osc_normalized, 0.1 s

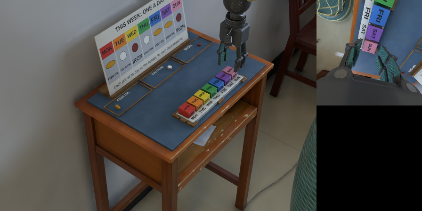R 604 -213 877, 0 0 -100, 100 5 0, 49. Camera -178 977 1929, 51 -55 -66, -74 -68 -1

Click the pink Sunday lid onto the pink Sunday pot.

[0.001, -0.002, 0.120, 0.000, 0.000, 0.000, 0.12]
